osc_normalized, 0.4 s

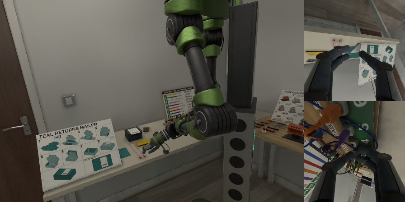R 365 -548 42, 58 15 -80, -69 61 -39, 6, tips 0 -10 145, 12 17 147, -12 10 144. L 321 232 123, 69 6 -72, 17 96 24, 21, tips 0 20 145, 12 -18 146, -12 -19 147. Base. Camera -185 863 604, 56 -80 -23, -83 -56 -9

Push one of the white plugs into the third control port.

[-0.004, 0.001, 0.037, 0.000, 0.000, 0.000, 1.00, 0.000, 0.000, 0.000, 0.000, 0.000, 0.000, 0.000, 0.000, 0.000, 0.002, -0.003, 0.000, 0.000, 0.000, 0.000, 0.66, 0.000, 0.000, 0.000, 0.000, 0.000, 0.000, 0.000, 0.000, 0.000, 0.000, 0.000, 0.000]
